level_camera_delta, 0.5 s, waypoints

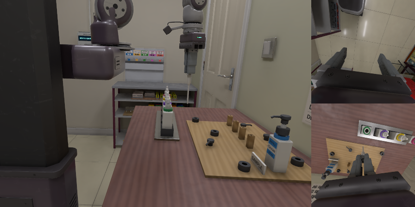R 124 53 694, 1 100 0, -32 0 95, 12. L -567 37 991, 0 100 0, -100 0 -1, 94. Base. Camera 310, 1 25 97, 100 -4 0

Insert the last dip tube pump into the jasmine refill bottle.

R430491506500500502496 L499500500 B500500500
